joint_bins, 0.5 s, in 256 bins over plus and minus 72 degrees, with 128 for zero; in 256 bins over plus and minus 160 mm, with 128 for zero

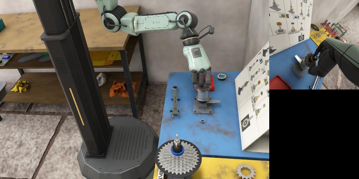R joints 19 7 93 -33 -77 57, 539 -261 950, 2 -4 -100, 26 -96 4, 17, tips 22 31 129, 23 82 130, 8 53 89, -13 48 80. Torso joints 839. Base. Camera 491 -1179 1679, -20 76 -62, 98 14 -14

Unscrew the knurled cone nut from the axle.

122 152 95 118 86 197 39 128 128 128 128 128 128 128 128 128 128 128 128 128 128 128 128
